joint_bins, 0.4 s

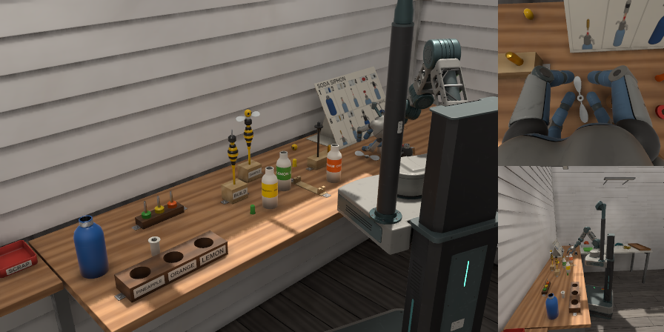R joints 93 -75 34 119 -24 -12 104, 555 -193 66, 68 19 -71, -29 -82 -50, 40, tips 0 -30 158, 29 0 157, 0 29 157, -29 0 157. Torso joints 579. Base. Camera -1090 977 859, 85 -34 -41, -38 -92 -3

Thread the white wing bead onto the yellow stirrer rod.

126 130 145 126 126 115 121 63 128 128 128 128 128 128 128 128 128 128 128 128 128 128 128 128
